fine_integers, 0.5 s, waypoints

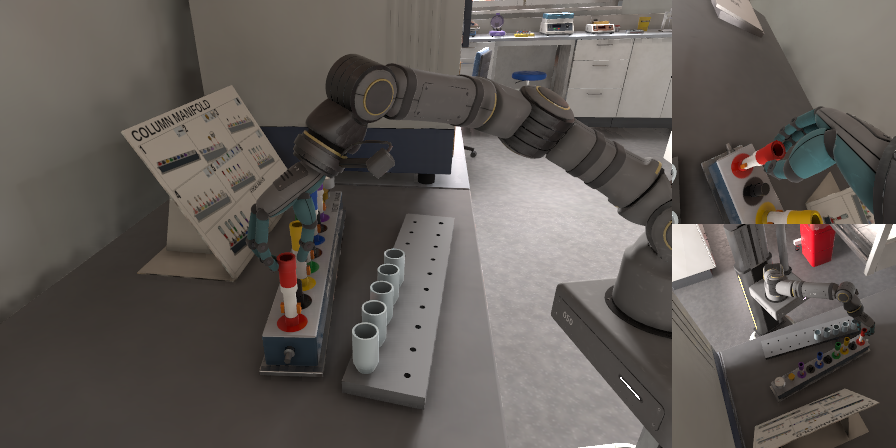R 639 57 156, 0 1 -100, 97 24 0, 23, tips 13 21 105, 20 57 106, 6 55 106. Base. Camera 614 532 431, -7 -89 -44, -99 10 -4
63921,5677,15591,-19333,-24709,-110,2291,1254,2069,10484,1978,5747,10563,561,5494,10553,0,0,0

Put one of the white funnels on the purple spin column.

56305,15,17415,-21201,-23176,-154,5565,1254,470,10484,1978,7347,10563,561,7294,10553,0,1,-4
